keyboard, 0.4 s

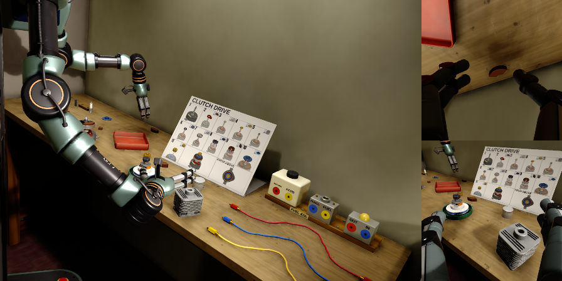R -49 462 967, 15 7 99, 98 -14 -13, 126, tips 0 -75 146, 12 74 147, -12 74 147. L -238 492 1638, 17 97 16, -42 -8 91, 60, tips 0 39 146, 12 -38 146, -12 -38 146. Base. Camera 599, 6 33 94, 99 -17 0

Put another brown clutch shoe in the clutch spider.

L> d42 f33 w45 k6 q14 j4
